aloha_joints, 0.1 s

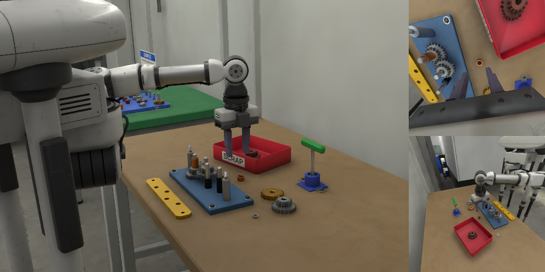R joints -67 101 84 106 78 93 63, 708 109 910, -1 0 -100, 98 -22 -1, 40. Torso joints 557. Base. Camera -105 -815 1340, 58 76 -30, 79 -62 -5
[-1.169, 1.761, 1.468, 1.843, 1.355, 1.623, 1.104, 0.36, 0.557, 0.000, 0.000, 0.000]

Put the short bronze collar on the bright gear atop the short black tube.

[-1.154, 1.715, 1.528, 1.849, 1.421, 1.572, 1.118, 0.36, 0.557, 0.000, 0.000, 0.000]
